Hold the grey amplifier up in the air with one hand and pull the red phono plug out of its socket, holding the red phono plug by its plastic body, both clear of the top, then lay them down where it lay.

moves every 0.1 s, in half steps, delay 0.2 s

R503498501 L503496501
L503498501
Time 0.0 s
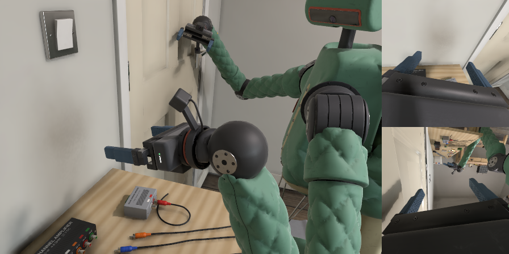C523 R504537536484521404595529490110e581611650 L477560374419524553555502583110e574659325

hold
Re504500498 Le505498506
Re507498497 Le509496511
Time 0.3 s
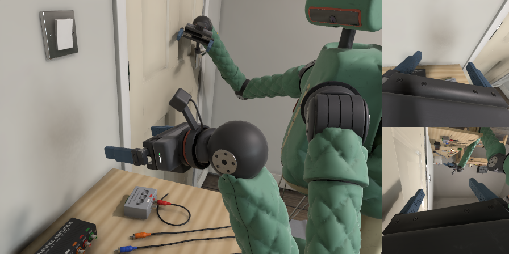C523 R504537536484521404595528490110e581611650 L477560374419524553555502583110e574659326

Re510496498 Le513494514
R503500503e512496497 Le516494515
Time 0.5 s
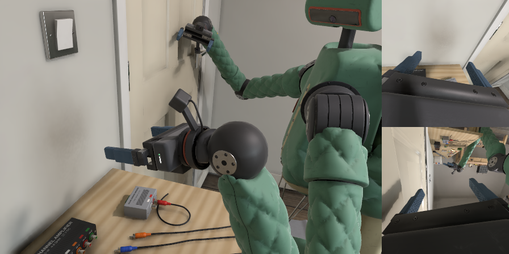C523 R504537536484521404595528490110e581611649 L477560374419524553555502583110e574659326

Re514492498 Le519494518
R503500501e516490497 Le521492521
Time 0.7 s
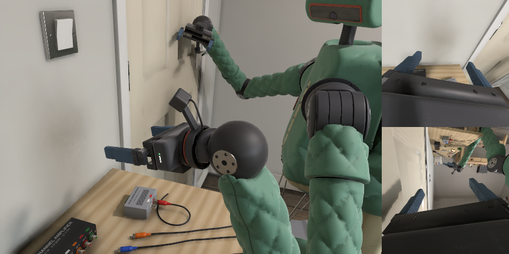C523 R504537536484521404595529490110e582610649 L477560374419524553555502583110e575658327

Re516488497 L503498501e524490524
Re518488496 Le525488526
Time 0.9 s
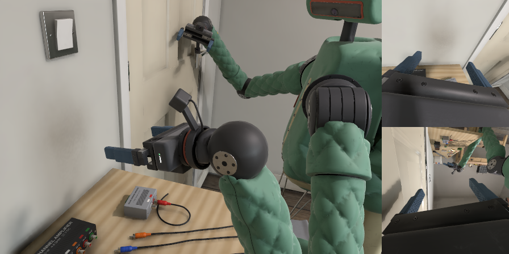C523 R504537536484521404595528490110e585608649 L477560374419524553555502583110e579657331

Re520484495 Le528486527
Re522482496 Le529484530
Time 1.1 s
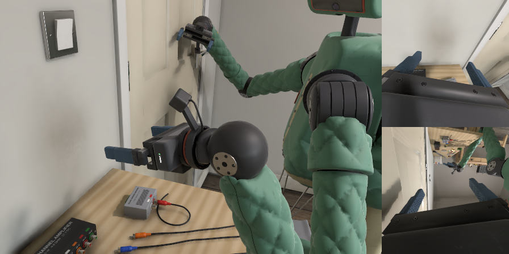C523 R504537536484521404595529490110e587607649 L477560374419524553555502583110e581656333

Re522482496 Le530484532
Re522482494 Le529482530
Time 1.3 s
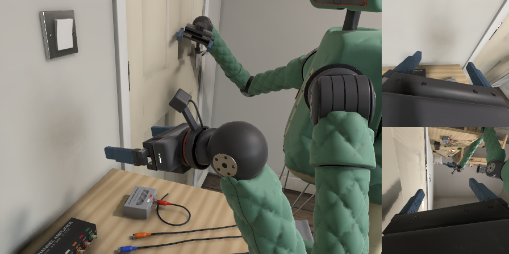C523 R504537536484521404595529490110e589605649 L477560374419524553555502583110e585655337

Re522482494 Le531480530
Re522480494 Le531478530
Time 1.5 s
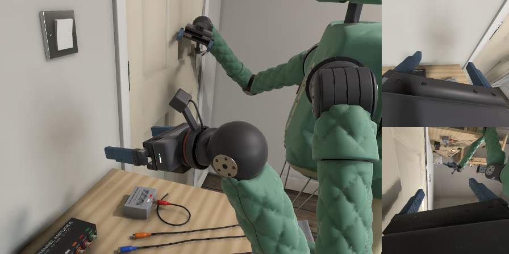C523 R504537536484521404595529490110e592603648 L477560374419524553555502583110e588653340

Re522480494 Le529478530
Re519480493 Le529476530
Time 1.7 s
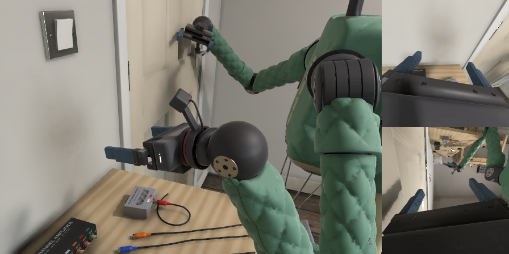C523 R504537536484521404595529490110e595600648 L477560374419524553555502583110e592651343

Re521480493 Le529476530
Re521476493 Le529474530
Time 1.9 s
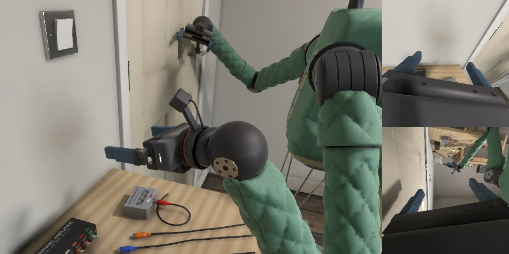C523 R504537536484521404595529490110e596599648 L477560374419524553555502583110e594650345

Re522476494 Le527472529
Re519476493 Le527472529
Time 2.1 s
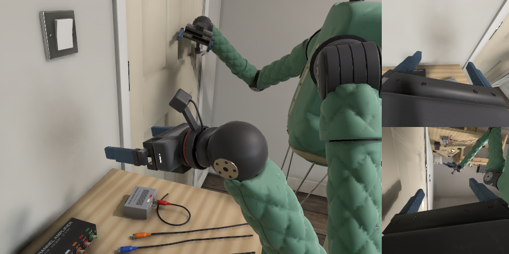C523 R504537536484521404595529490110e600596647 L477560374419524553555502583110e599646350

Re519478493 Le527472529
Re518478492 Le524472528
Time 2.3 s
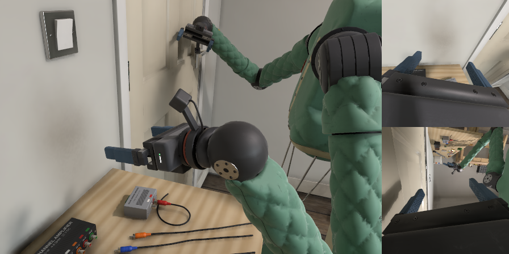C523 R504537536484521404595529490110e601594647 L477560374419524553555502583110e600644351

Re516478492 L502496499e521472526
Re513482494 L502496499e516476521
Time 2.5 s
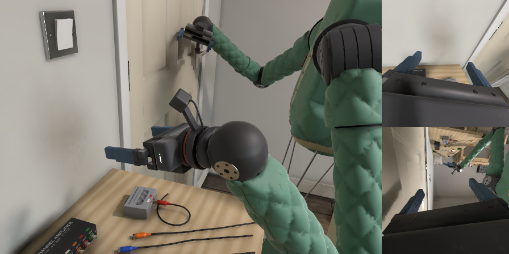C523 R504537536484521404595528490110e604590646 L477560374419524553555502583110e605640356

R502496499e509486496 Le513480514
Re506488495 Le509484511
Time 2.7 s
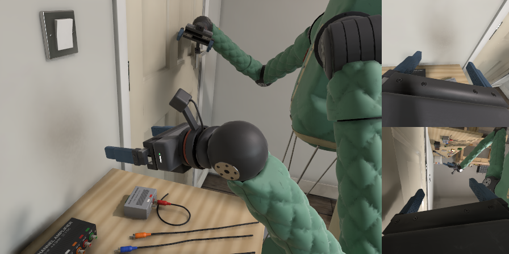C523 R504537536484521404595529490110e605589646 L477560374419524553555502583110e606639358

hold
Re503494497 L502496499e503490505
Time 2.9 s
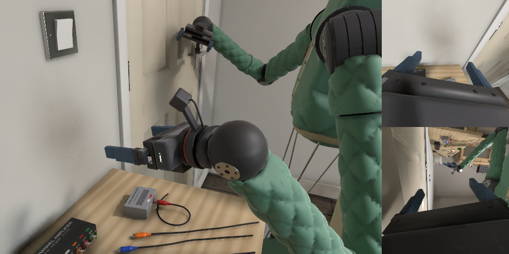C523 R504537536484521404595529490110e607587645 L477560374419524553555502583110e608636359

Le502492504
hold
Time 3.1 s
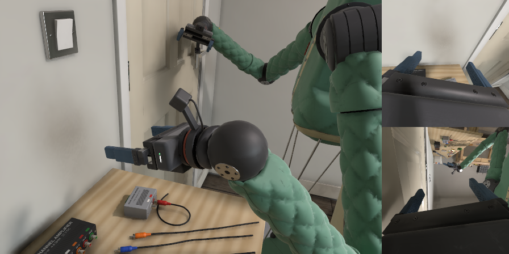C523 R504537536484521404595528490110e608586645 L477560374419524553555502583110e609635361

hold
hold
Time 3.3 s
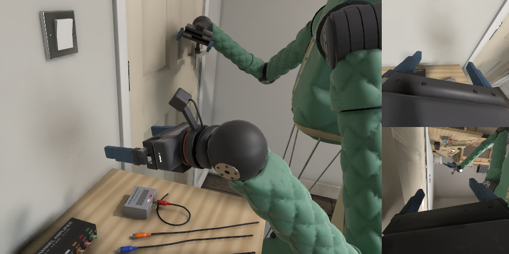C523 R504537536484521404595529490110e608586645 L477560374419524553555502583110e610634361

hold
R503502474499498516460 L503500503499504489492
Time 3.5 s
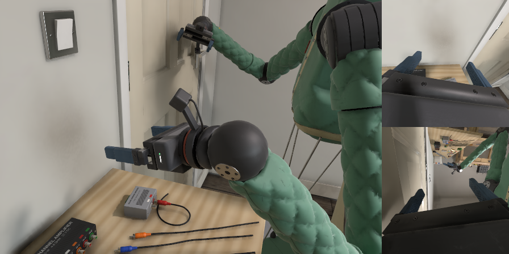C523 R504537536484521404595528490110e608586645 L477560374419524553555502583110e610634361

R506508447498496534460 L503502507498510477500
R506514422498494547460 L502506508498514468500
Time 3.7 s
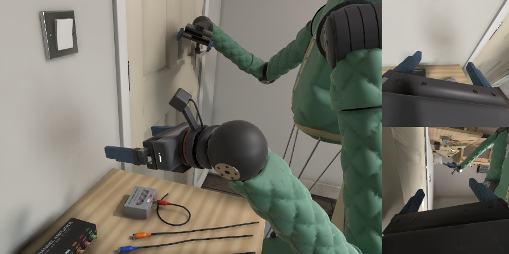C523 R504537536483521404595529490110e608586645 L477560374419524553555502583110e610634361

R506518409498492554500 L503508507496514462500
R508520402500490557460 L504510509495514460500
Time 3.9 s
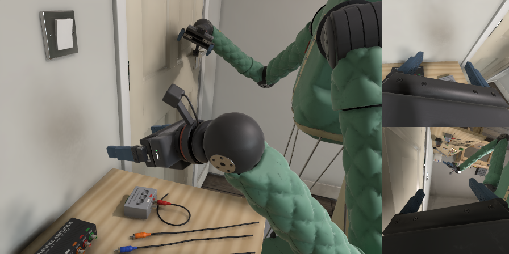C523 R505538529483518403590543492100e606590641 L477560375424533556559497581102e609632355

R510522396503490558464 L506510513495512460500
R509520395504492557500 L506512513495510460500
